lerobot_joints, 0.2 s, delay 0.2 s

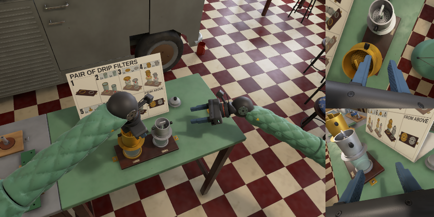R joints 41 39 -49 111 -97 43 -25, 750 2 124, 26 88 -39, 95 -30 -4, 60. L joints 68 64 -62 126 -96 83 -12, 653 255 222, 19 -26 -95, -94 -33 -10, 33. Torso joints 680. Base. Camera 178 324 945, 60 -19 -78, -23 -97 5
{"right_j1.pos": 40.8, "right_j2.pos": 38.6, "right_j3.pos": -49.2, "right_j4.pos": 111.1, "right_j5.pos": -96.8, "right_j6.pos": 43.0, "right_j7.pos": -25.4, "right_grip.pos": 54, "left_j1.pos": 67.9, "left_j2.pos": 63.6, "left_j3.pos": -62.2, "left_j4.pos": 126.4, "left_j5.pos": -95.6, "left_j6.pos": 83.2, "left_j7.pos": -11.5, "left_grip.pos": 30, "t1.pos": 679.9, "forward.pos": 0.0, "left.pos": 0.0, "turn_left.pos": 0.0}

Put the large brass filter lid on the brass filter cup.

{"right_j1.pos": 40.3, "right_j2.pos": 43.7, "right_j3.pos": -48.2, "right_j4.pos": 112.0, "right_j5.pos": -112.1, "right_j6.pos": 44.7, "right_j7.pos": -7.3, "right_grip.pos": 46, "left_j1.pos": 60.3, "left_j2.pos": 79.3, "left_j3.pos": -57.4, "left_j4.pos": 131.8, "left_j5.pos": -92.6, "left_j6.pos": 63.9, "left_j7.pos": -9.5, "left_grip.pos": 30, "t1.pos": 679.9, "forward.pos": 0.0, "left.pos": 0.0, "turn_left.pos": 0.0}
